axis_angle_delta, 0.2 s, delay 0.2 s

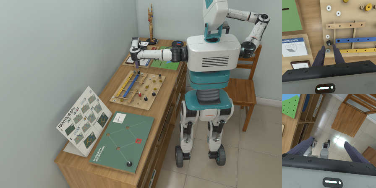R 417 -143 331, 0 0 -100, 0 -100 0, 128. L 469 539 101, 0 0 -100, -96 28 0, 31. Base. Camera -1348 415 1344, 75 5 -66, 0 -100 -8

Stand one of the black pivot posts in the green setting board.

left position: 0.0 -0.1 -1.0; rotation: 0.00 0.00 1.00 15.7
base: 0.0 0.0 0.0
